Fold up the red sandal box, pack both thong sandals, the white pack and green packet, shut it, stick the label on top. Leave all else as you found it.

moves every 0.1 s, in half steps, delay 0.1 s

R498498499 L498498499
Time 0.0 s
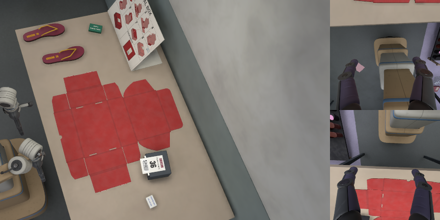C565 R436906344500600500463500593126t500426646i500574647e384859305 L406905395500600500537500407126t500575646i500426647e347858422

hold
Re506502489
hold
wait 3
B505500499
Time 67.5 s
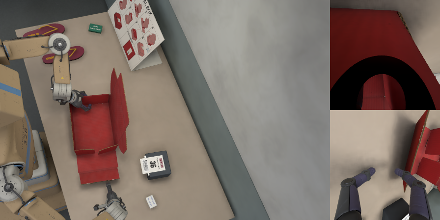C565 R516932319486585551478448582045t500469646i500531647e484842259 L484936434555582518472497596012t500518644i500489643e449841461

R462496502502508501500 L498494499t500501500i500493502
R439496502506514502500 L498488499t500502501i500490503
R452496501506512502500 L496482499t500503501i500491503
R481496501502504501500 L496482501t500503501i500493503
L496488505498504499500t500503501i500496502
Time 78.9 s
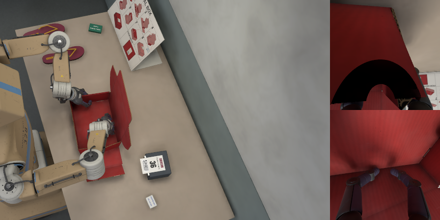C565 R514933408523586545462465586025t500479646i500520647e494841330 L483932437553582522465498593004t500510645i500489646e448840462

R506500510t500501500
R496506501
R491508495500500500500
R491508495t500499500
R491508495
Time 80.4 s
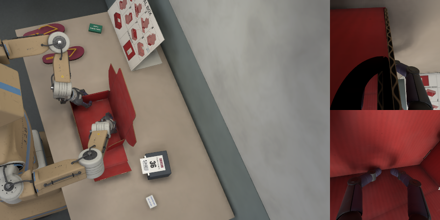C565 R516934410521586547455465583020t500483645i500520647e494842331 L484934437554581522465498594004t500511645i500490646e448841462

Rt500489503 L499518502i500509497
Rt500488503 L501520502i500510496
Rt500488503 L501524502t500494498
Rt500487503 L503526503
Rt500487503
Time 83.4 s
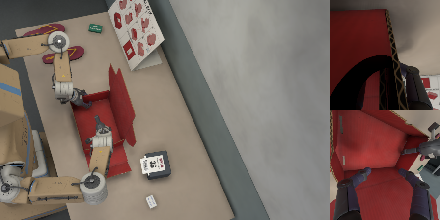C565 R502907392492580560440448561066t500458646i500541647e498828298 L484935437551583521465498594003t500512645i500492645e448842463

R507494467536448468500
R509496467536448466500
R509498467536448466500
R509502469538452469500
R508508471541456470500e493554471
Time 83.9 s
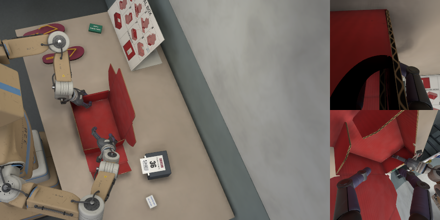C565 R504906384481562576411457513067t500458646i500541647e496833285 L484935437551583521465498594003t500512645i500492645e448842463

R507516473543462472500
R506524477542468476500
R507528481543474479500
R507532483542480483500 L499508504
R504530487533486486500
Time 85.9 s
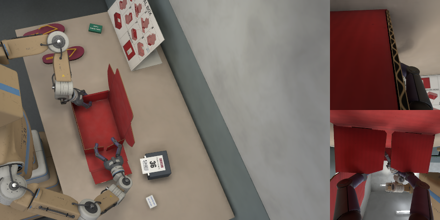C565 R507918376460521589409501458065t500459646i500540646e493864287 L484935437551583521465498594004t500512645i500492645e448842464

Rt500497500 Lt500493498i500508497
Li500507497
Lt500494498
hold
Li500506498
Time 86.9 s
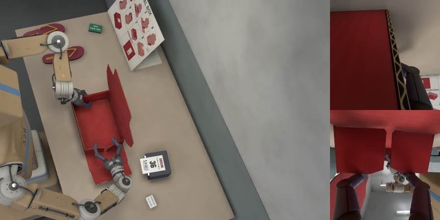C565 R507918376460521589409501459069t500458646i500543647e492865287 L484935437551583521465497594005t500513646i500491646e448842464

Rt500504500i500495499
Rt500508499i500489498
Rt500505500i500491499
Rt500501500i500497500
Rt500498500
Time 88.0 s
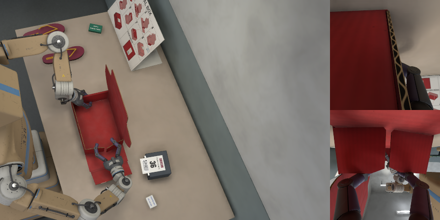C565 R507918375459521589409500459059t500462645i500538646e492865287 L484935437551583521466498594009t500515646i500489646e448843464

Ri500502501 L501520504t500499500i500498500
Li500497501
Rt500498500
Ri500502500 L503520505
hold
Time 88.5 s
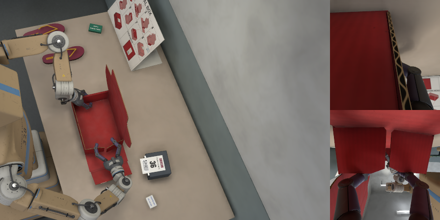C565 R507918375460521589409500459061t500461646i500539647e492865287 L484936437551584521466498594012t500515646i500486646e447843464

hold
R498492499498502499500 L500516506502500492500e503512490
R498478499494504498500 L500510506t500501500i500504500
R499466498481508495500t500498500i500503500
R499458489465512490500t500505500i500495500 Li500505500
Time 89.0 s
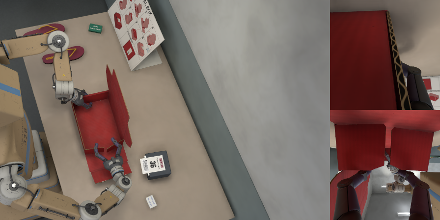C565 R507916375462525589408500461064t500459646i500540647e493862285 L484935437551584520466498594011t500516646i500488646e447842464

R505454466460516495500t500505500i500495500e499404450 Li500505500
R513450445459518505500t500505500i500495500 Li500505500
R519456433461524520500t500505500i500495500 Lt500499500i500502499
R522466429464532532500t500502500i500499500e478460452 Lt500495499i500506497
R522482429465540538500t500504499i500494499e477478456 Lt500494498i500509496
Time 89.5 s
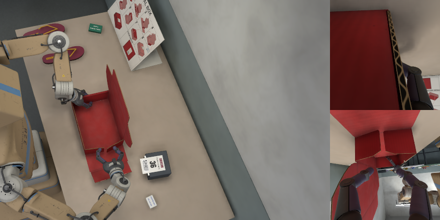C565 R511905362475553581403482482052t500466646i500534647e491838271 L484935437552583520466498594007t500516646i500491647e448842464

R522494429464548542500t500502500i500497500 Li500509496
R523500432463550544500t500504499i500495499 Lt500494498i500510496
R525500432461552543500t500500501i500500501
R522500434461552543500
R523500432461554543500t500499500i500501500
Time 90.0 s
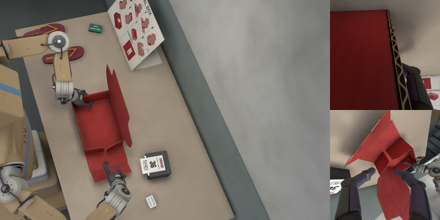C565 R518905342485571569421450535045t500469646i500531647e485833262 L484935437552583520466498594005t500514646i500492646e448842464

R525502432461554543500
R523506438464550542500
R518524451470540533500
R512546464479530523500
R506574479488518513500
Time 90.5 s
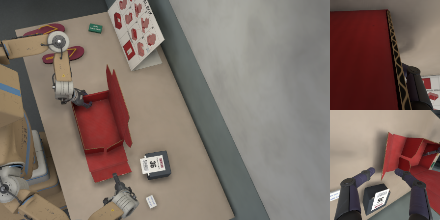C565 R524910325484584551466447577046t500468646i500531646e487829265 L484935437552583520466498594005t500514646i500492646e448842464

R502586494495506505500e518538524
R498558499e512524516
R498518501
hold
hold
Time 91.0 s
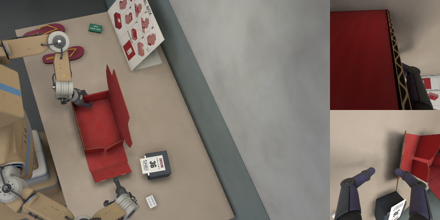C565 R525924323483586549472448581046t500468646i500531646e490835269 L484935437552583520466498594005t500514646i500492646e448842464

R495524511502500501500
R492548521506500502500
R487538534513500504500
R481516547521500506500
R479504554530500510500
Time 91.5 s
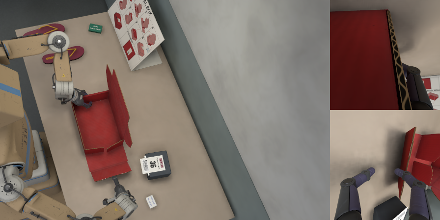C565 R523931329480581555473442577046t500468646i500531646e491841271 L484935437552583520466498594005t500514646i500492646e448842464

R480496557538500513500
R478494558540502513500
R476494558534502512500i500500501
R478496556
R479496552i500501501
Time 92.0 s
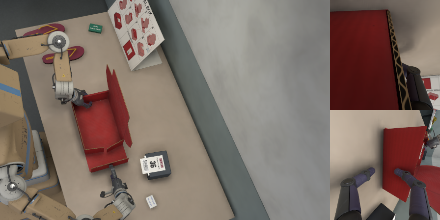C565 R517930344473558577482419555045t500468646i500530646e490853271 L484935437552583520466498594005t500514646i500492646e448842464

R484494541
R488490528i500503501
R490484520502500501500i500504501
R494478515
R493470519i500504500
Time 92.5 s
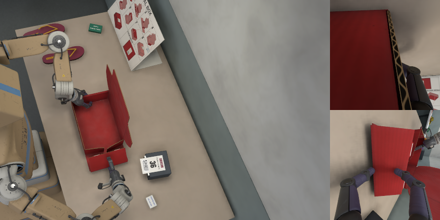C565 R514928353473557577482418554047t500467646i500530647e490854273 L484935437552583520466498594005t500514646i500492646e448842464

R488462528t500503500
R484458535504498501500t500501500i500499500
R482458543508498502500t500506500i500491499
R478462550508498502500t500508499i500489498e508494510
R480468550506500502500i500490498e507494512 L500512500502500494500
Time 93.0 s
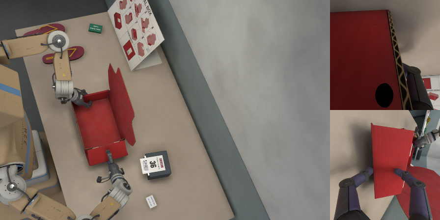C565 R512919360473556579482417553045t500466646i500528646e491851271 L484935437552583520466498594005t500515646i500493646e447842464

R480472550500500500500t500508499i500491498
R479478552492500498500
R482486551479500494500t500505500
R483496545468500489500t500504500i500497500
R487506534459500484500t500502500i500499501
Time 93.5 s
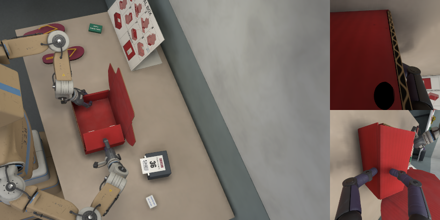C565 R507914373474564573480423560027t500474645i500518644e494847278 L484935437552583520466498594005t500515646i500493646e447842464

R490512520455500483500i500500501
R493516517453500483500i500501501
R494520515455500483500t500501500i500500501
R492520512459500483500t500504500i500496499e503460594
R493520511462502481500e500466591
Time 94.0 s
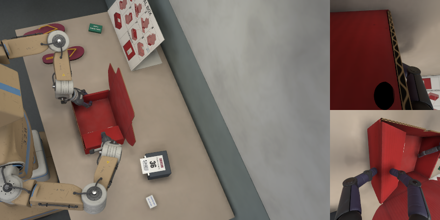C565 R506918377486590541470457585028t500474645i500519645e499836298 L484935437552583520466498594005t500515646i500493646e447842464

R495518505470502479500
R494518500479502478500
R495516496486502475500
R495514495490502475500t500505499i500497500
R497510495494500484500t500503499i500498500
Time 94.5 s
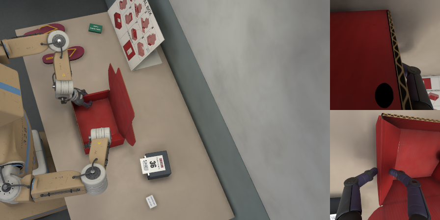C565 R506922377507598521466483592023t500476645i500516644e498830314 L484935437552583520466498594005t500515646i500493646e447841464

Rt500501500i500500501
Ri500501501
Rt500499500i500502501
R496502499t500499500
hold
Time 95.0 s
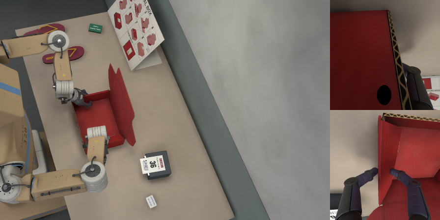C565 R506923377511597519465486593026t500476645i500518646e498830316 L484935437552583520466498594005t500515646i500493646e447841464

R497504497500502494500t500504499i500494498
R495508495500502484500t500508498i500488496
R493512494500502479500t500510497i500485495
R494514492498504479500
R492514492498504477500t500507499i500487496
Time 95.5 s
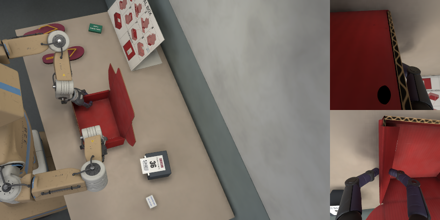C565 R506925376523595519465490593018t500480644i500515644e497831317 L484935437552583520466498594005t500515646i500493646e447841464

R492516492498504477500t500506499i500487496
R492518490498504479500i500488496
R492520490498504479500
R493520488498502479500
R495518488498502479500t500504499
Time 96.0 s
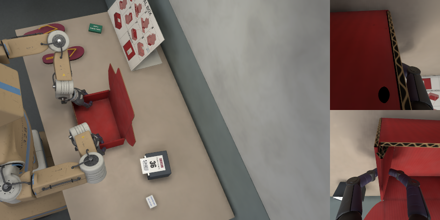C565 R505928375544588518467497594015t500482644i500514644e496833325 L484935437552583520466499594005t500514646i500493646e447841464

R497520489499504481500
R499520489499504487500t500502499
R501520490498502491500e492516521
R503520490
R504516493
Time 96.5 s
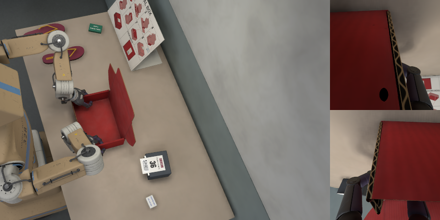C565 R505931375555582517468501595014t500484644i500514644e493838333 L484935437552583520466499594005t500514646i500493646e448842464

Ri500488496
Ri500488496
hold
Rt500502500i500487496
Rt500509497i500479491
Rt500512495i500475488
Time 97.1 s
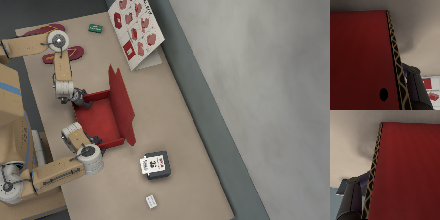C565 R505933375555582517468501595013t500484644i500513643e493839334 L484935437552583520466499594005t500514646i500493646e447842464

Rt500514494i500474487
Rt500513495i500475488
hold
hold
hold
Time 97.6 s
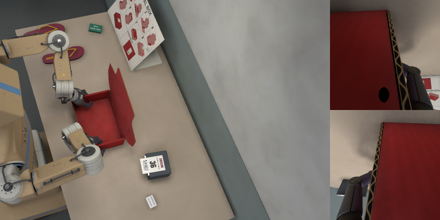C565 R505933375555582517468502595006t500487643i500510643e493839334 L484935437552583520466498594005t500514646i500493646e447842464

R503504497
R507508498500500500500t500508497i500483492
R506512500t500504499i500487495
R508514500t500502499i500491497
R507516498499500502500t500502500i500495499
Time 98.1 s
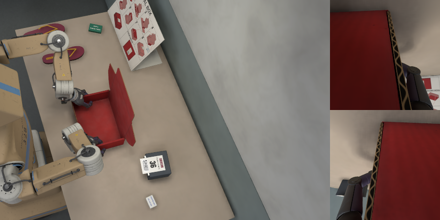C565 R505934375555582517468502595005t500486643i500507642e493840334 L484935437552583520466498594005t500514646i500493646e447842464

R507518498t500502500i500497500
R507522498t500502500i500498500
R507524496t500504499i500497500
hold
Rt500504499i500498500
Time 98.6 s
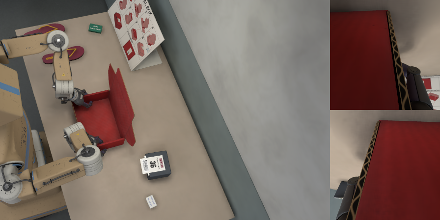C565 R506935376554583515469503595008t500483645i500508643e493841334 L484935437552583520466499594005t500514646i500493646e447842464

hold
hold
R504510493
R502504492
R500498492509494496500t500505499i500496499
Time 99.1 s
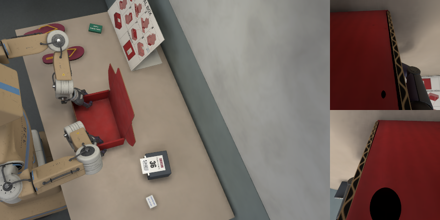C565 R506935376553583513470504595008t500483645i500507644e492841335 L484935437552583520466499594005t500514646i500493646e447842464

R500494492
R500498492t500506498
R500506494505498497500i500493497
R502510494
R502514494502498499500
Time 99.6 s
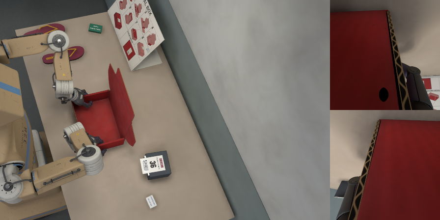C565 R506935376554583515469503595008t500484645i500508645e493841334 L484935437552583520466499594005t500514646i500493646e448842464

R504518495t500506498i500495498
R504520495
hold
R504518495505496497500
Ri500497499
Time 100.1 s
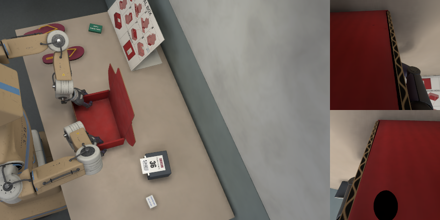C565 R506935376554583513470504595005t500484645i500506644e492841334 L484935437552583520466499594005t500514646i500493646e447842464

hold
hold
R502508492
R500500492509494498500i500498500
R498494491511494497500t500505499
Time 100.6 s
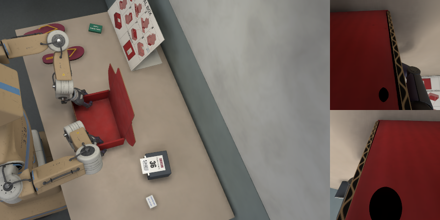C565 R506935376554583513470504595006t500484645i500506644e492841335 L484935437552583520466499594005t500514646i500493646e447842464

R498490491511494497500
R498490491509494498500i500496498
Rt500505498i500493497
hold
Rt500504499
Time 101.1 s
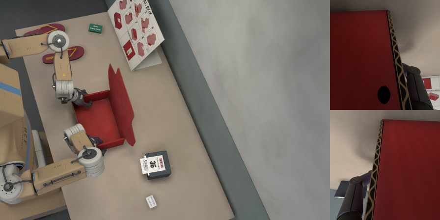C565 R506934375554582518468500595006t500485645i500508645e494840332 L484935437552583520466498594005t500514646i500493646e448842464

R499500498
R501504498
R501510498i500492497
R501514496
R503518497501500498500
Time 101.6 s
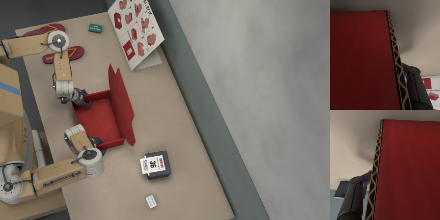C565 R506934375554582519467500595005t500485646i500507645e494840331 L484935437552583520466498594005t500514646i500493646e448842464

R503522497499500498500t500505498i500495498
R505524497e499516504
R505524497e499514504
hold
hold
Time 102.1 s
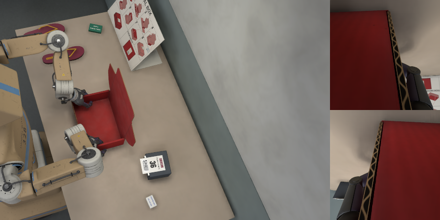C565 R506935375553583517467501595005t500485646i500507645e494840332 L484935437552583520466499594005t500514646i500493646e447842464

hold
hold
hold
Rt500504499i500497499
Rt500501500i500499500
Rt500498500i500502500
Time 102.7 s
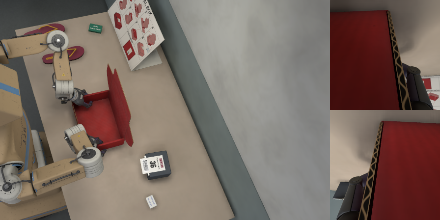C565 R506935375553583517467501595005t500485646i500507645e493840332 L484935437552583520466499594005t500514646i500493646e447842464

hold
R507520498
R507520498
hold
hold
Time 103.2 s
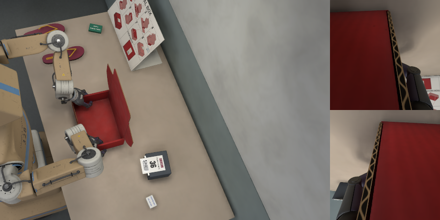C565 R506935375552584517467501594009t500483646i500509645e494840332 L484935437552583520466499594005t500514646i500493646e447842464

R507520498
hold
hold
hold
hold
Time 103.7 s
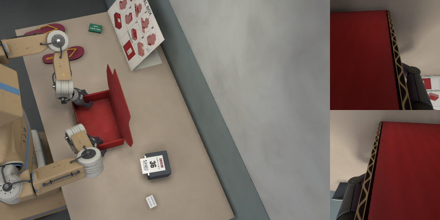C565 R506936375552584517467501595010t500483646i500509645e493840332 L484935437552583520466499594005t500514646i500493646e447842464

R505516495t500498500i500502500 L499510502t500495498i500508496
R505510495t500495500i500508501 L499508504t500498499i500504498
R504506495502502492500t500495500i500509501 L499506504t500501500i500499500
R502502494t500498500i500508501 L499502504
R501496496t500501500 L497496503t500503500i500498500
R499490498i500503500 L495490503t500505500i500495500
